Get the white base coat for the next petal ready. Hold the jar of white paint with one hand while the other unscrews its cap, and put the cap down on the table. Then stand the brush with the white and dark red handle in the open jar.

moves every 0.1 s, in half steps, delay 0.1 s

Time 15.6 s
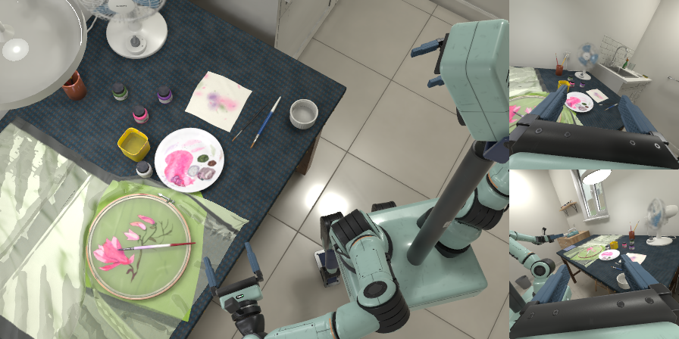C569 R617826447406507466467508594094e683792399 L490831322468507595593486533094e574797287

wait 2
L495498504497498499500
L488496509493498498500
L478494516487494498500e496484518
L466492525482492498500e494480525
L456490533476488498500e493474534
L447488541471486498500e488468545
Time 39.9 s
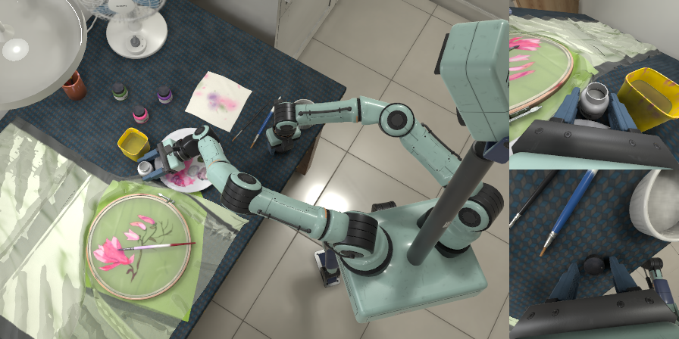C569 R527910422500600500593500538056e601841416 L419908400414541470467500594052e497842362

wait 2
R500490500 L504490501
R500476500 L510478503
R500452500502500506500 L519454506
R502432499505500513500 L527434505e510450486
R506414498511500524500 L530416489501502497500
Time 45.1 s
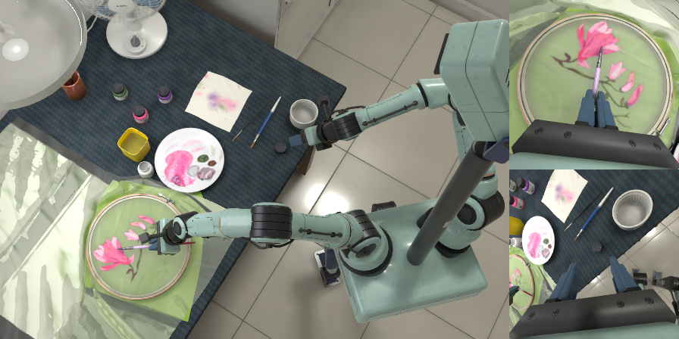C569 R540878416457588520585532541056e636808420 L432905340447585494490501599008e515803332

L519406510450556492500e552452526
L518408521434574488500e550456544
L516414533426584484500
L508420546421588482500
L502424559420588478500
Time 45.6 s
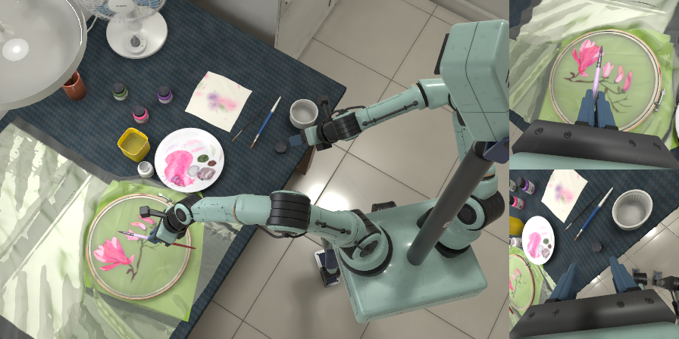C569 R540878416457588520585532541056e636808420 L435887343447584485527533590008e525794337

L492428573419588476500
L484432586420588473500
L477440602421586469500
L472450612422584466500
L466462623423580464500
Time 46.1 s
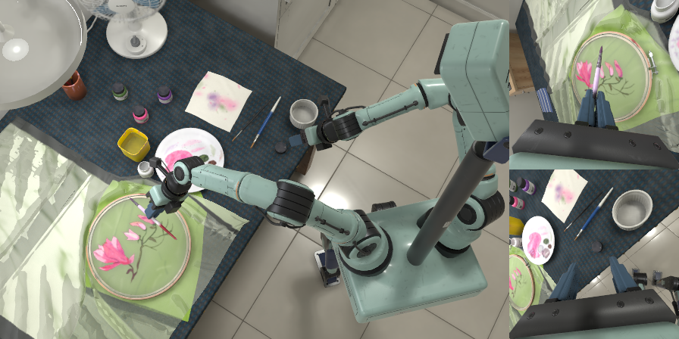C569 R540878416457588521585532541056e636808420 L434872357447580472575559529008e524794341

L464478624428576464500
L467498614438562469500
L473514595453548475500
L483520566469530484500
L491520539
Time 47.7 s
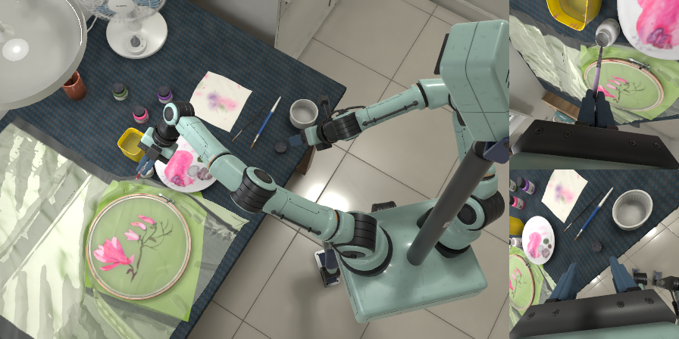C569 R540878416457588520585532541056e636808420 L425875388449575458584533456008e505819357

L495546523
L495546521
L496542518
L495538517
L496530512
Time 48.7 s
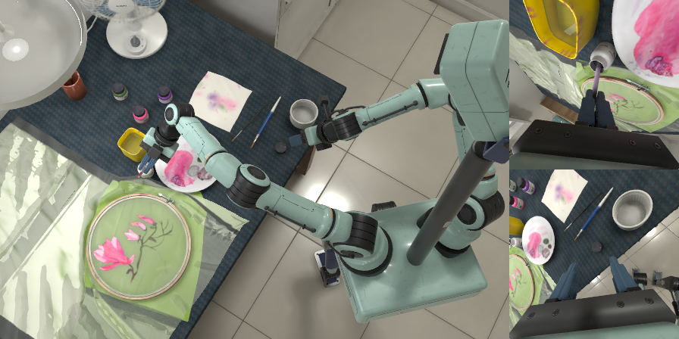C569 R540878416457588521585532541056e636808420 L424888394448575459584533456008e502828362

hold
hold
hold
hold
hold
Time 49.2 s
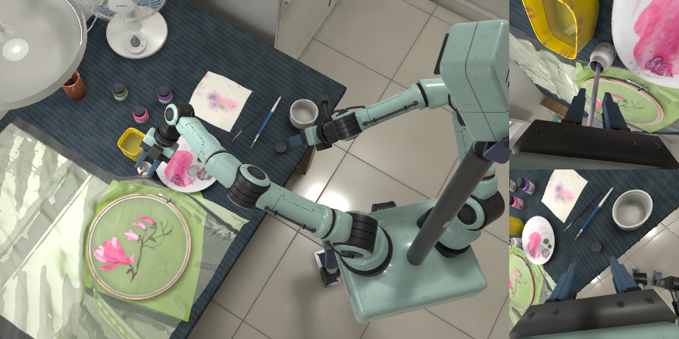C569 R540878416457588520585532541056e636808420 L424888394448575458584533456032e502828362

L506490504
L515478512
L527456522
L537438531
L543424538
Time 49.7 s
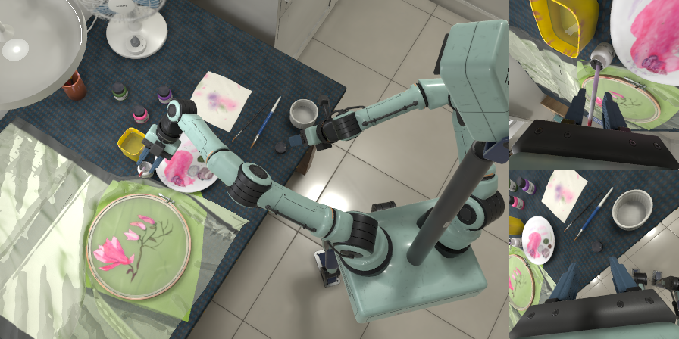C569 R540878416457588521585532541056e636808420 L426884396448575459583533456032e503826362

L545416537
L544418535
L539424531
L530440523
L518460515
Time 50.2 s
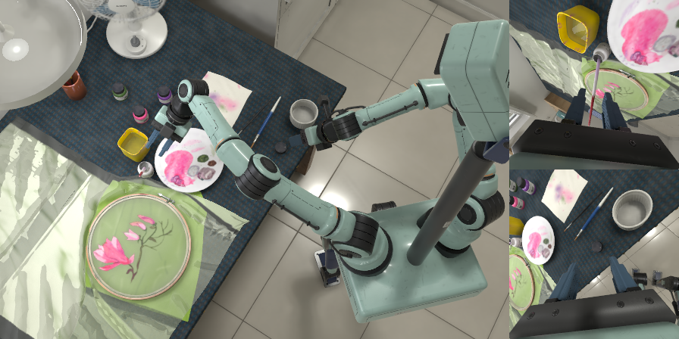C569 R540878416457588521585532541056e636808420 L435868403448575459583533456032e507819365

L509480507
hold
hold
L500500500
hold
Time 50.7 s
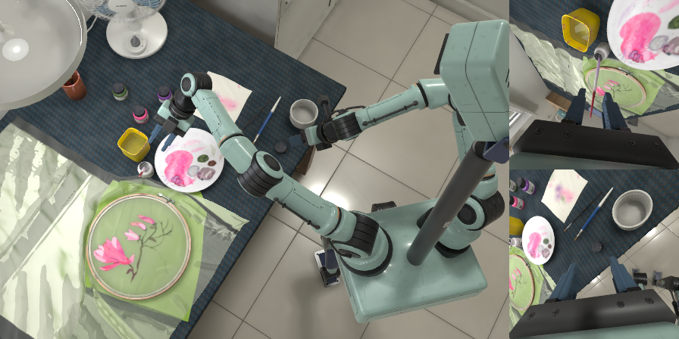C569 R540878416457588520585532541056e636808420 L437864404448575459583533456032e509817366

hold
hold
hold
hold
hold
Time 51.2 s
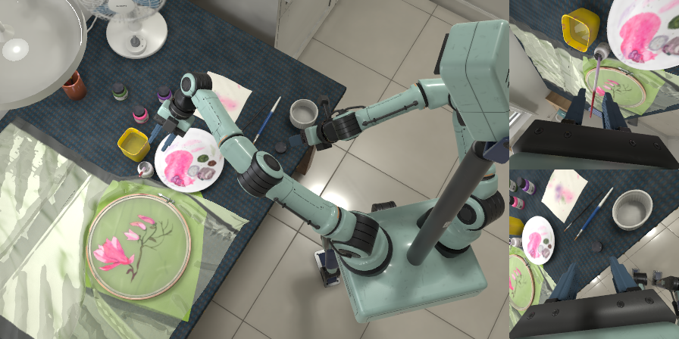C569 R540878416457588521585532541056e636808420 L437864404448575459584533456032e509817366

hold
hold
hold
hold
hold
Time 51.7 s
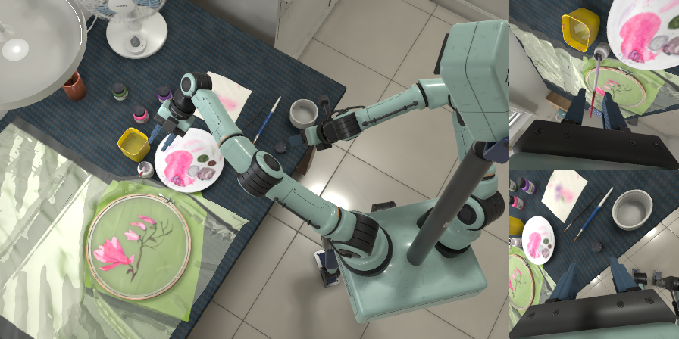C569 R540878416457588520585532541056e636808420 L437864404448575459584533456032e509817366

hold
hold
hold
hold
hold
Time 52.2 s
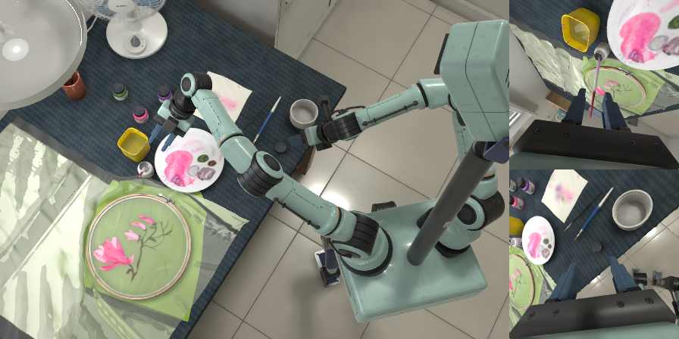C569 R540878416457588520585532541056e636808420 L437864404448575459584533456032e509817366

done
